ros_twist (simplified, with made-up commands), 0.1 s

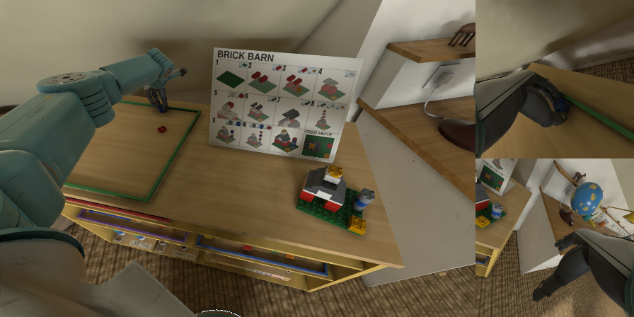R 455 -355 199, 0 0 -100, 100 0 0, 96, tips 15 -12 123, 21 106 124, 4 106 125. L 618 661 31, 0 0 -100, -7 -100 0, 34, tips 15 -22 124, 24 -71 126, 6 -71 125. Base. Head 32 49. Camera 229 41 457, 56 35 -75, 53 -85 0

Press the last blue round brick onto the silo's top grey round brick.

right_twist: {linear: {x: 0.000, y: 0.000, z: 0.000}, angular: {x: 0.00, y: 0.00, z: 0.00}}
right_gripper: {position: 0.096}
right_thumb: {thumb_x: 0.000, thumb_y: 0.000, thumb_z: 0.000}
right_index: {index_x: 0.000, index_y: 0.000, index_z: 0.000}
right_middle: {middle_x: 0.000, middle_y: 0.000, middle_z: 0.000}
left_twist: {linear: {x: 0.000, y: 0.000, z: 0.000}, angular: {x: 0.00, y: 0.00, z: 0.00}}
left_gripper: {position: 0.027}
left_thumb: {thumb_x: 0.001, thumb_y: -0.013, thumb_z: 0.010}
left_index: {index_x: 0.000, index_y: 0.016, index_z: 0.001}
left_middle: {middle_x: 0.000, middle_y: 0.023, middle_z: 0.010}
cmd_vel: {linear: {x: 0.000, y: 0.000}, angular: {z: 0.00}}
head: {pan: 0.00, tilt: 0.00}
